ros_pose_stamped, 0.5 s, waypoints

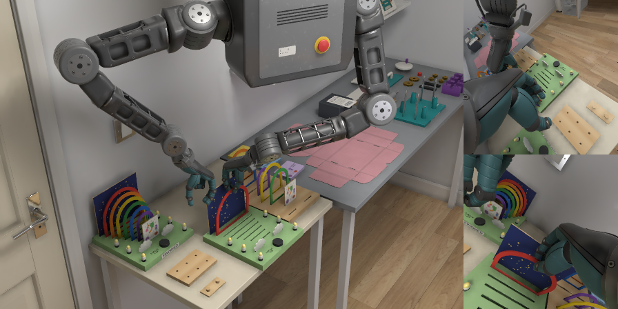R 96 136 166, 8 7 -99, 85 52 11, 1, tips 15 39 125, 24 55 125, 6 55 125, -10 43 55. L -3 285 222, -13 21 -97, -20 95 24, 40, tips 15 -19 124, 24 -74 125, 6 -74 125, -10 -40 66. Base. Camera -1431 738 1244, 80 -32 -50, -38 -92 -3
right_pose: {position: {x: 0.0963, y: 0.1357, z: 0.1661}, orientation: {x: 0.488, y: 0.871, z: 0.050, w: 0.019}}
right_gripper: {position: 0.0012}
right_thumb: {thumb_x: 0.0154, thumb_y: 0.0386, thumb_z: 0.1248}
right_index: {index_x: 0.0240, index_y: 0.0551, index_z: 0.1249}
right_middle: {middle_x: 0.0059, middle_y: 0.0545, middle_z: 0.1253}
right_ring: {ring_x: -0.0099, ring_y: 0.0434, ring_z: 0.0555}
left_pose: {position: {x: -0.0033, y: 0.2851, z: 0.2219}, orientation: {x: 0.110, y: -0.986, z: -0.114, w: 0.053}}
left_gripper: {position: 0.0398}
left_thumb: {thumb_x: 0.0154, thumb_y: -0.0192, thumb_z: 0.1241}
left_index: {index_x: 0.0238, index_y: -0.0738, index_z: 0.1249}
left_middle: {middle_x: 0.0059, middle_y: -0.0743, middle_z: 0.1251}
left_ring: {ring_x: -0.0101, ring_y: -0.0403, ring_z: 0.0661}
base: {forward: 0.0000, left: 0.0000, turn_left: 0.000}

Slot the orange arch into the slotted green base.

right_pose: {position: {x: 0.1174, y: 0.1250, z: 0.2096}, orientation: {x: 0.489, y: 0.871, z: 0.050, w: 0.019}}
right_gripper: {position: 0.0263}
right_thumb: {thumb_x: 0.0153, thumb_y: 0.0256, thumb_z: 0.1242}
right_index: {index_x: 0.0244, index_y: 0.0675, index_z: 0.1248}
right_middle: {middle_x: 0.0059, middle_y: 0.0684, middle_z: 0.1253}
right_ring: {ring_x: -0.0098, ring_y: 0.0401, ring_z: 0.0644}
left_pose: {position: {x: -0.0034, y: 0.2853, z: 0.2217}, orientation: {x: 0.110, y: -0.986, z: -0.114, w: 0.053}}
left_thumb: {thumb_x: 0.0153, thumb_y: -0.0188, thumb_z: 0.1240}
left_index: {index_x: 0.0243, index_y: -0.0743, index_z: 0.1249}
left_middle: {middle_x: 0.0059, middle_y: -0.0749, middle_z: 0.1252}
left_ring: {ring_x: -0.0101, ring_y: -0.0403, ring_z: 0.0662}
